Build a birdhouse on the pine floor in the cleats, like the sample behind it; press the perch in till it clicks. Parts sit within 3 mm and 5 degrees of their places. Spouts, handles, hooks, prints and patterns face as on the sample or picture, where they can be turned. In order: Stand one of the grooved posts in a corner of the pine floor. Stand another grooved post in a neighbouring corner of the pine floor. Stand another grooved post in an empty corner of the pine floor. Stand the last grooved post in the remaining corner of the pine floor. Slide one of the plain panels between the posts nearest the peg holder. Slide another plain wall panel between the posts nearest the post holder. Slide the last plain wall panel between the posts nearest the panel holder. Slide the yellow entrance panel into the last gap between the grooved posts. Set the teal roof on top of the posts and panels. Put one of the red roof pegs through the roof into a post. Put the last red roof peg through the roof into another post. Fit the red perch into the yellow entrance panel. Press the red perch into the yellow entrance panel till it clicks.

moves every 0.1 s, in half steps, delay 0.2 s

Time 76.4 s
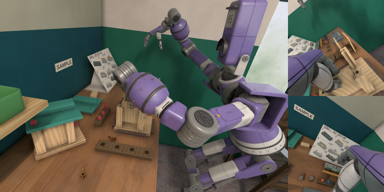C527 R519537514500600500408500539096t515488623i521606624m504606625r487607622e589538536 L495595404502600505490505401003t515463624i524445626m507444625r490458556e545568337

L500512500
hold
hold
Lt502487495i499507497m499506497r500499500
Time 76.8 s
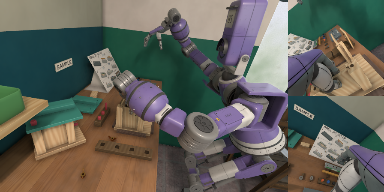C527 R519537514500600500408500539096t515488623i521606624m504606625r487607622e589538536 L495598404502600505490505401003t515463624i524445626m506445625r490457556e545569336

L500504500t501496499i500502499m500502499
Lt500501500i500499500m500499500r500501500
L500500500t500501500i499498500r500501500
L500486500t500502500i499498500m500498500
L500468500t500502500i500498500m500497500
L501444504500498500500t500505500i500494500m500494500r500500502
L504434509500492500500t500506500i500492500m500493500r500501505
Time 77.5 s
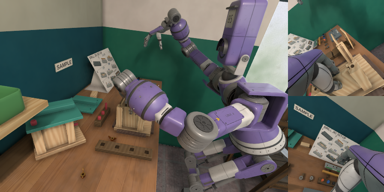C527 R519537514500600500408500539096t515488623i521606624m504606625r487607622e589539536 L495594404502600505490505401009t515466625i524442626m507441625r490458556e545568337

L508452525500480500500r500501507
L513478542500470500500r500502506e505482491
L516496552500464500500r500501505
L516502556500462500500
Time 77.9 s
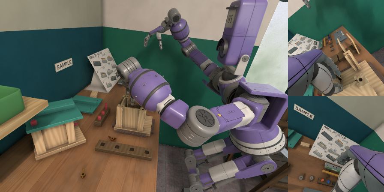C527 R519537514500600500408500539096t515488623i521606624m504606625r487607622e589539536 L496586409502600505503505400021t515471625i523435626m507435625r490460562e545563337

L516504556500460500500r500500502
L516506556501460502500
L518506555503460501500
L518506555502460499500
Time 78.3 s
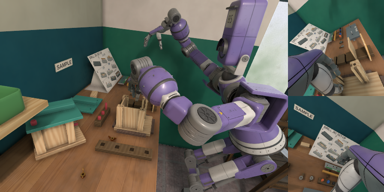C527 R519537514500600500408500539096t515488623i521606624m504606625r487607622e589538536 L499587420500600504531504405022t515471625i523435626m507435625r490460565e545561337

L516504556500460500500
L516506556500460500500e486478529
L518506555500460500500
L518506555500460500500
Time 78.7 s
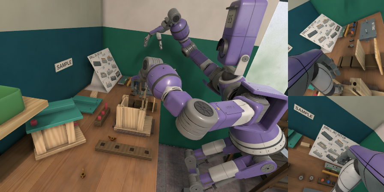C527 R519537514500600500408500539096t515488623i521606624m504606625r487607622e589539536 L503588432498600504556505418022t515472625i523435626m507435625r490460566e543558341

L517504558501460502500
L516506556501460502500
L516506556500460500500
L516506556500460500500
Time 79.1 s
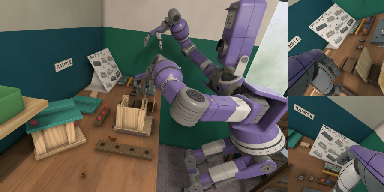C527 R519537514500600500408500539096t515488623i521606624m504606625r487607622e588539536 L506589444496600504577505437022t515472625i523435626m507435625r490460566e539554352

L516506556500458500500
L518504555500460500500e492476583
L518504555500460500500
L515504554501462502500
